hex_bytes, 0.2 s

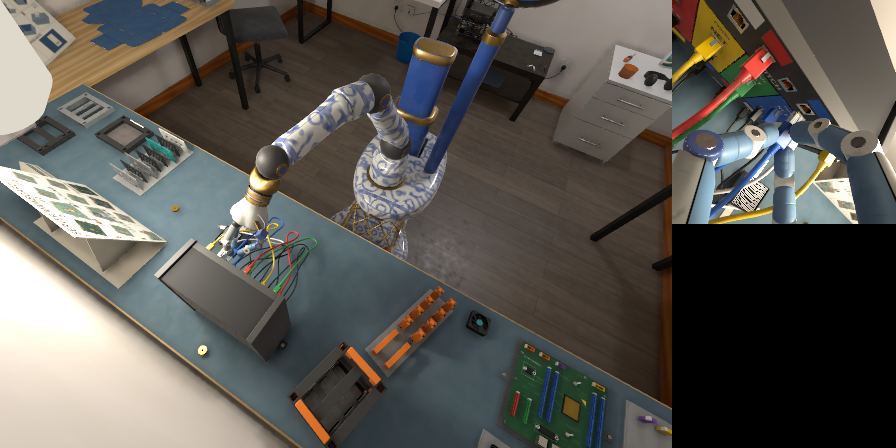R -207 718 354, -40 77 -49, -91 -32 25, 13, tips 0 -14 144, 13 7 145, -13 8 145. Base. Camera 953, 6 85 52, 100 -7 0

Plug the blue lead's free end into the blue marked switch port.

82580B8277F57DF7FDFFF800800800800800800800800800800800800
